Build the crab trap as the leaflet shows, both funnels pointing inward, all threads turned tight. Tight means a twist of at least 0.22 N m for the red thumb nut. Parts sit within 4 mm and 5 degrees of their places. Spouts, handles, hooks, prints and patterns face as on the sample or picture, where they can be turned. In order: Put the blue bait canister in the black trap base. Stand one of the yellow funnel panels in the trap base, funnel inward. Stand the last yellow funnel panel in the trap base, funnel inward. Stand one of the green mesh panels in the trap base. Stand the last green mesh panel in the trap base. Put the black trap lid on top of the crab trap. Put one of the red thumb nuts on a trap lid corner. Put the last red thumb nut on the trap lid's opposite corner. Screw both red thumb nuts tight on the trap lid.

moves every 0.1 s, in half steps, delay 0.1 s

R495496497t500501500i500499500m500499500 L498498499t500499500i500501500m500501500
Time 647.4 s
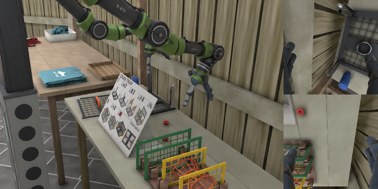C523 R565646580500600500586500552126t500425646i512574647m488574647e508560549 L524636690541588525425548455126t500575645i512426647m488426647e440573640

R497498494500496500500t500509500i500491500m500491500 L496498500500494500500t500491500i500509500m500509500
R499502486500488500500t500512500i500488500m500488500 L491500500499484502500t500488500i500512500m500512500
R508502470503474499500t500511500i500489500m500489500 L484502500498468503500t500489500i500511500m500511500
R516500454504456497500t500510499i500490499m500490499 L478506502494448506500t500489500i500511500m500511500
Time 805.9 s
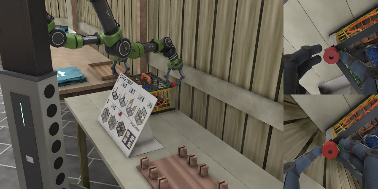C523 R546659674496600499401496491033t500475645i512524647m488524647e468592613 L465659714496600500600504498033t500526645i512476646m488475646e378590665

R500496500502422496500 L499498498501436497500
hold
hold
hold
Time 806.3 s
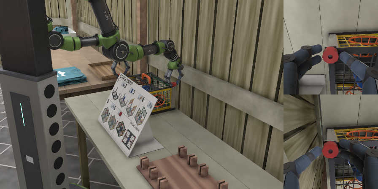C523 R546659674498600499414497449034t500474645i512524647m488525647e467593610 L466659714498600499594502534033t500526645i512476646m488475646e377591663

hold
hold
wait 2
L498500497
hold
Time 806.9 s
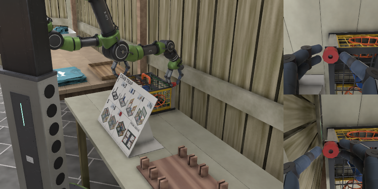C523 R546659674497600499414497449034t500474645i512524647m488525647e467593610 L466659714498600499594502534033t500526645i512476646m488475646e377591663

hold
hold
Rt500505500i500495500m500495500 Lt500495500i500504500m500504500
R497498499500502500500 L497498499500502500500
R497498499500504500500i500494500m500495500 L497498499500504500500t500495500i500504500
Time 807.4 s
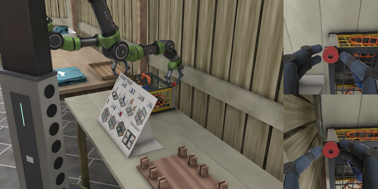C523 R546659674497600499414497449030t500476645i512522647m488523647e467593610 L466659714498600499594502534030t500524645i512477646m488477646e377591663

R497498499500506500500t500505500i500494500m500495500 L497498499500506500500t500498500i500504500m500504500
R496498498500510500500t500499500i500494500m500495500 L496498500500510500500t500501500i500504501m500504501
R496498498500520500500t500499500i500499500m500495500 L497498499500514500500t500501500i500504501
R496498498500552500500t500506498i500496498m500497498 L497498499500522500500i500499500m500501500
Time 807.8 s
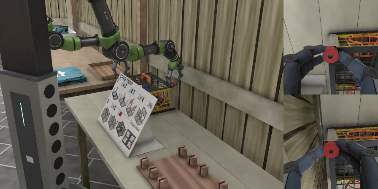C523 R546659674497600499412497453024t500478646i512518647m488518647e467593610 L466659714497600499595503530025t500522646i512481647m488481647e377591663

R499498498500588500500t500516495i500490496m500492497 L497498499500528500500t500490497i500505498m500505498
R499498498500618500500t500522491i500486494m500488495 L497500499500534500500t500481493i500512495m500511495
R499498498499636498500t500520492i500487495 L497498499500536500500t500478491i500515494m500514494
R496496498499644498500t500521491i500485494m500486494 L497498499499538498500i500515494m500515494
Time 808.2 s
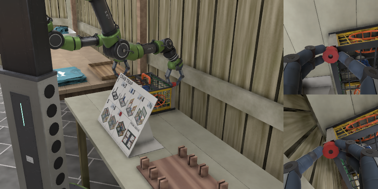C523 R546659674496600501400496503020t500480645i512516646m488517646e469591616 L466659714497600500599503513020t500520645i512482646m488482646e378591665

R496496498497646499500t500522490i500483493m500484493 L496498498499538498500t500480491i500516494
R496496498497646499500 L496496498499540498500t500482493i500514495m500513495
R496496498497646499500 L496496498500540500500t500480491i500515494m500515494
R496496498499646498500 L496496498500540500500t500479491i500516494m500516494
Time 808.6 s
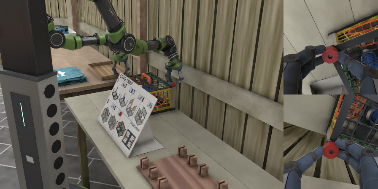C523 R546660674497600503437496578019t500481644i512516646m488517646e478583626 L466659714497600500599503490020t500519645i512483646m488483646e379590667

R496494498499644498500 L496498498500538500500t500481493i500514495m500514495
R496494498498612501500 L497496499500528500500t500484494i500513496m500512496
R498494497498566501500 L497496499499516498500t500485494i500512496m500511496
hold
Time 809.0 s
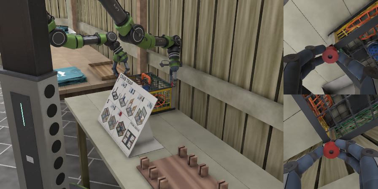C523 R546660674500600503509497600019t500481644i512516646m488517646e488575633 L466659714497600501595503470020t500519645i512483646m488482646e380589668

hold
Lt500484494m500512496
Li500513495m500513495
L495498499500508500500t500482493i500514495m500514495
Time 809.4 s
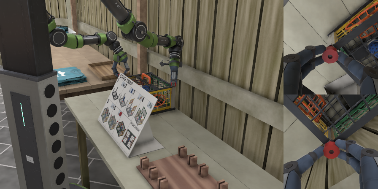C523 R546660674500600503515497599019t500481644i512517646m488517646e489574633 L466659714498600500595502469020t500519645i512483646m488482646e380589668

L495498499500520500500
L495498499500550500500t500481492i500515494
L496498498500580500500t500479491i500516494m500516494
L496498498500578500500
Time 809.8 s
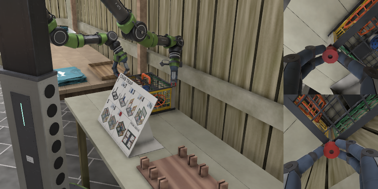C523 R546660674500600503515497599019t500481644i512517646m488518646e489574633 L466659713497600501585503447020t500519645i512483646m488483646e383587671

L496496498499552498500
hold
Lt500483493i500514495m500513495
Lt500486495i500511496m500511496
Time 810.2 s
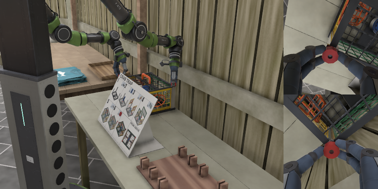C523 R546660674500600503515497599019t500481644i512517646m488518646e489574633 L466659713498600501571502429020t500520645i512483646m488483646e386585674

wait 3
L497496499
hold
hold
L497496499500510500500
L497496499502526499500
L497496499502560499500
